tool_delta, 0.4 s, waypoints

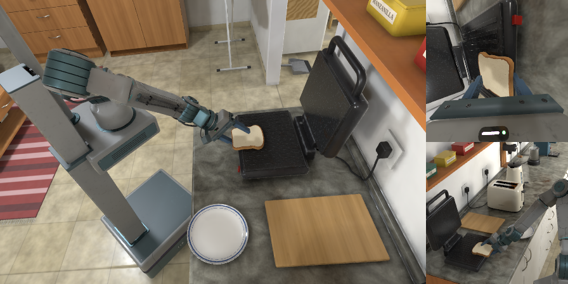R 28 707 653, 74 67 2, -67 74 -3, 66. Camera 783, -7 74 67, 100 10 0

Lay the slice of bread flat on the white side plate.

R500494495
